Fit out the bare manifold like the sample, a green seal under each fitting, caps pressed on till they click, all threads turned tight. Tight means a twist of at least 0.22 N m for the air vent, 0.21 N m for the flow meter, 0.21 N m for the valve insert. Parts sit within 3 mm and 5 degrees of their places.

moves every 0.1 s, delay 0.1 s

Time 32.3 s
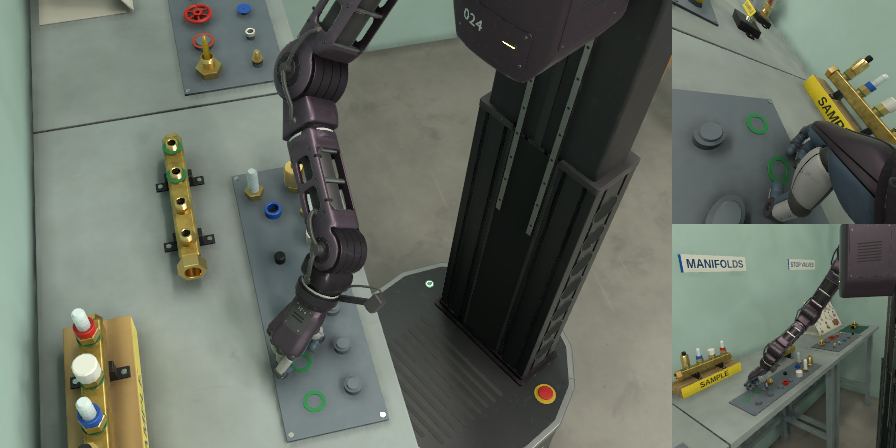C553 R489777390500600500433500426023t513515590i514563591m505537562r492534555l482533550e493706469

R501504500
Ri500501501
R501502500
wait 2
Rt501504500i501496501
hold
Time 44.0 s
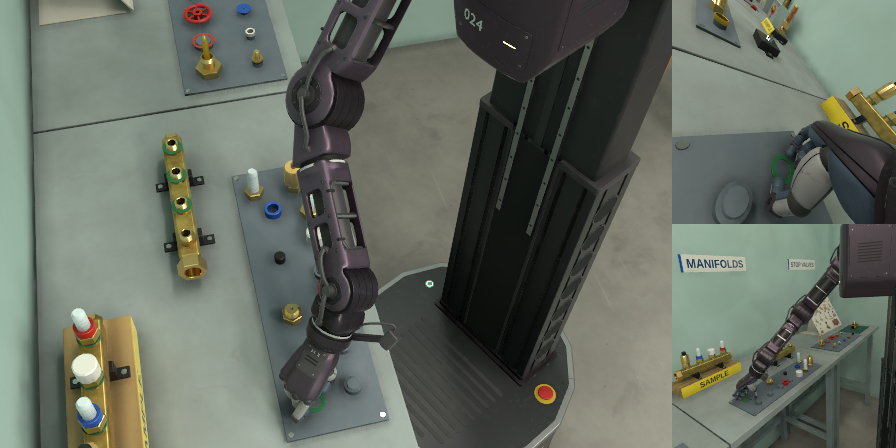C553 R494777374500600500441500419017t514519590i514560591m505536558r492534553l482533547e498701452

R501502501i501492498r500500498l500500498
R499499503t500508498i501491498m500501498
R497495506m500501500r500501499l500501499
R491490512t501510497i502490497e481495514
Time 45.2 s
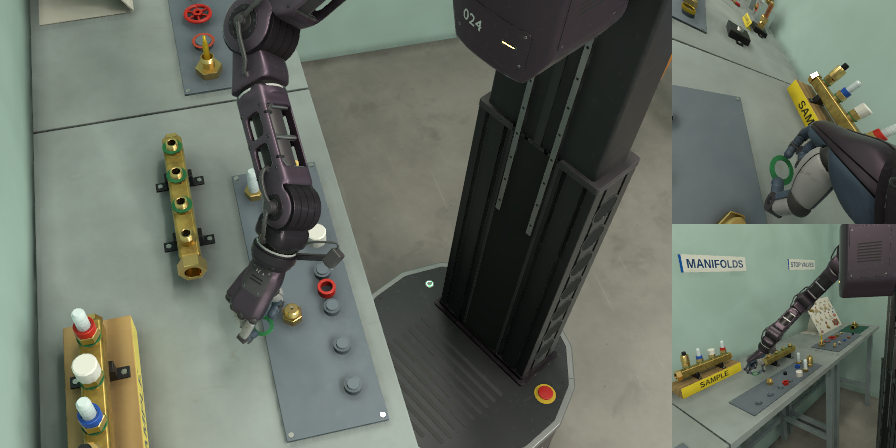C553 R471761403500600500441500419017t514519591i514559592m505537555r492536549l482534544e471688485

R464481545e484473544
R463482546t501518493i503483492l500501499
R464482545500499500500
R468485540
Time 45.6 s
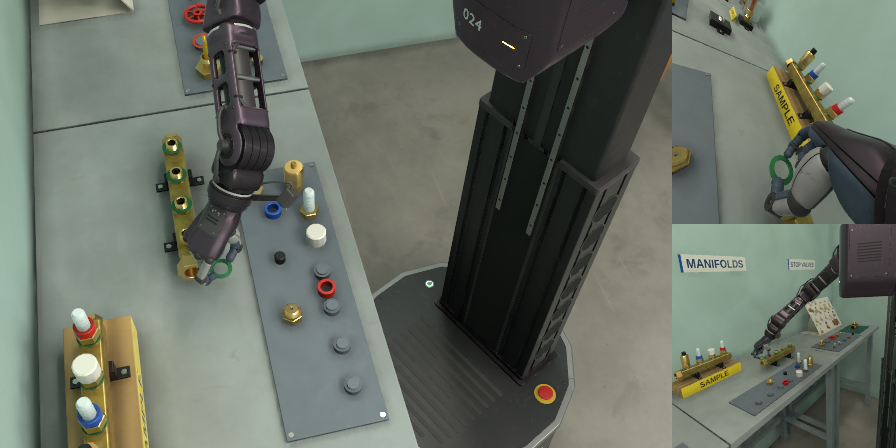C553 R455753422500600500441500419017t514519591i514558592m505537554r491535548l482535543e466677503

R472488535
R480493525t501519492m500500499r500501499
R487496516
R493499509
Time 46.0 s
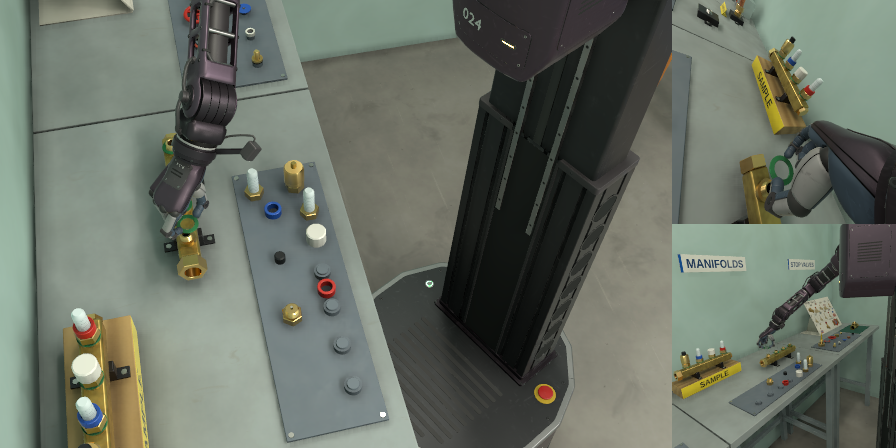C553 R445749434500600500442500418017t514519591i514559592m505537554r491536548l482535543e466671511

R497501504
hold
hold
hold
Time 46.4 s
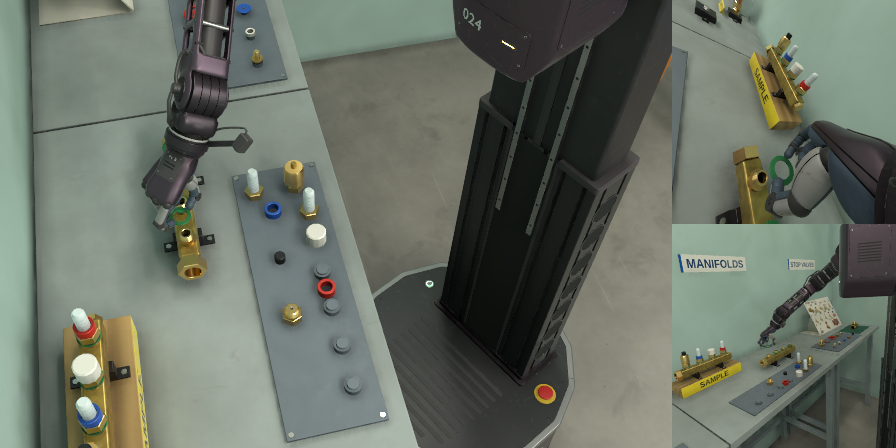C553 R442749437500600500442500418017t513519591i514559592m505537553r491536547l482535543e466670513

R501500500
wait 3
R503507499
R504515499
R503519499
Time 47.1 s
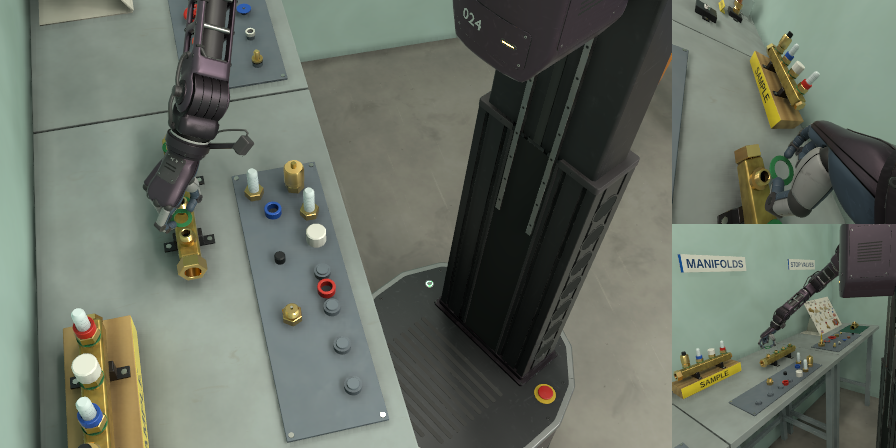C553 R443752437500600500442500419017t513519591i514559592m505537553r491536547l482535543e466672512

R502518499500501500500
R501514499500506500500e503510495
R501510499500512500500e504511496
R501506499500523500500e507515496
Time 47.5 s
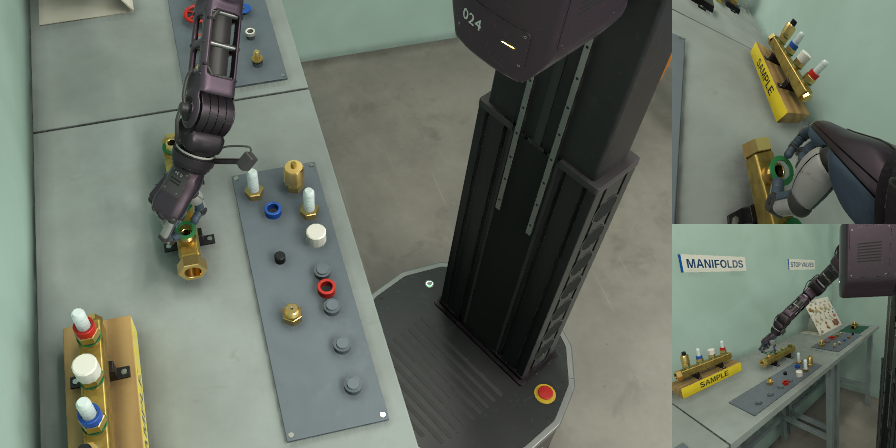C553 R443758437500600500437500422017t513519591i514559592m505537553r491536547l482535543e467676510

R501505500500533500500e509519494
R501503500500537501500
R501503499500538501500
R501504500501539500500
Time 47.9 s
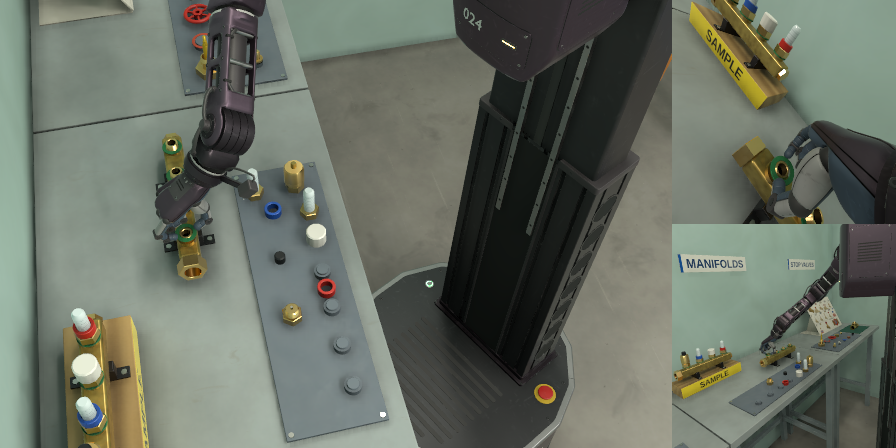C553 R443760437500600500406500465017t511519591i514559592m505537553r491536547l482535543e471685505

R501505500501538500500
R501506500501534500500t505518492e506515477
R501508501500528500500e505511479
R501510501500519500500
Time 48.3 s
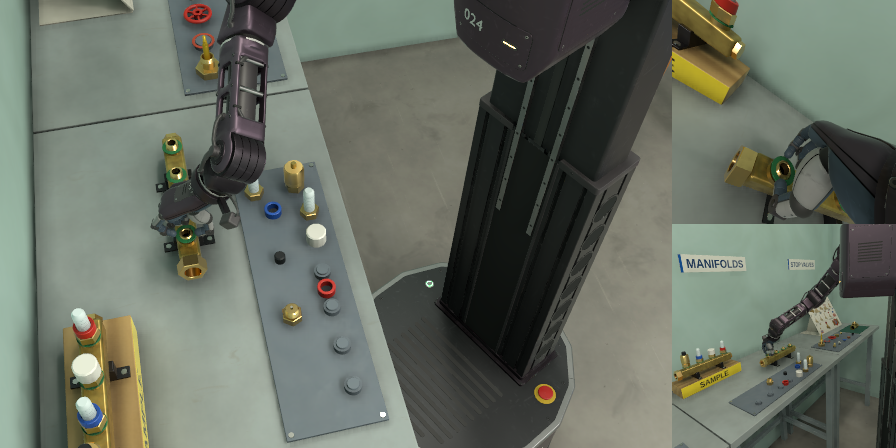C553 R443761437500600500401500513017t511519590i514559592m505537553r491536547l482535543e474691497

R501512501501511499500
R501511500501505499500
hold
hold
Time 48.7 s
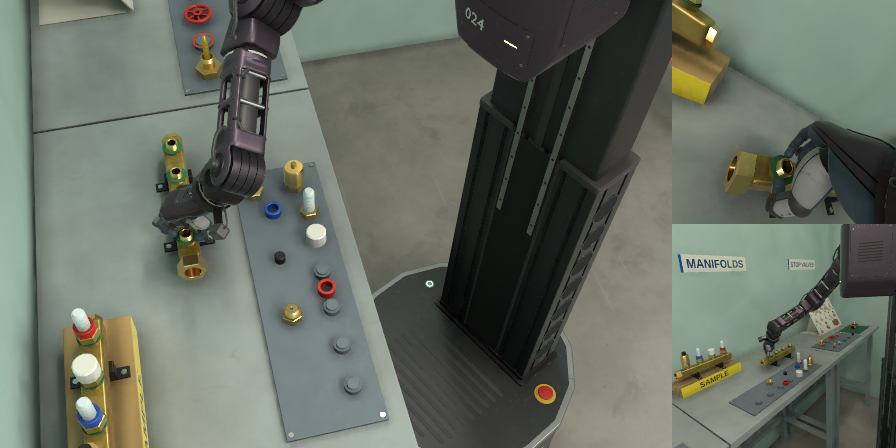C553 R443763437500600500403500523017t513519590i514559591m505537553r491536547l482535543e475693494

hold
R501506500501500499500t502509498i502490497
Rt499500500i500499500
Rt500498500i500502500
R501505499t499495500i499504500
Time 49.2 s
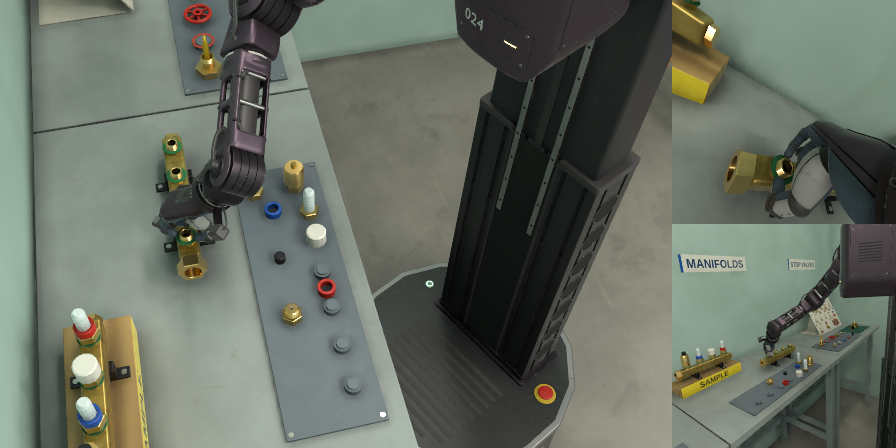C553 R443763437500600500403500524017t513519590i514559591m505537553r491536547l482535543e475693494

R501499498500499500500t499494500i499507500m500499502r500500501l500500501e493492499
R501489498t500495500m500500505r500497503l501498503e484480498
R501480499500499500500t501498500i500503500m500499506r500499503l500499503e476466496
R501475500m500500505r500499505l501498503e474459494
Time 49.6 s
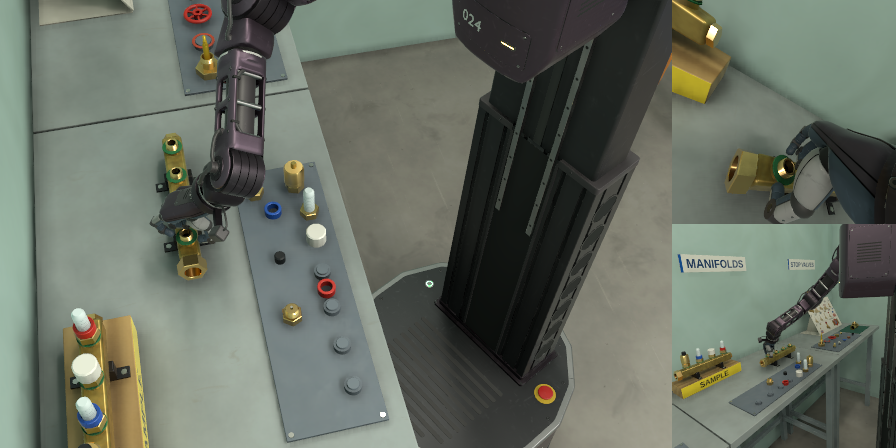C553 R443762436500600500403500523026t512513590i513566591m505537555r491535549l482535544e472690493

R501473501i500499500m500500504l501498503e478460494
R501476501m500500503r500499504e483466495
R501485500l500500501e491480497
R501494500l500500501e497493499
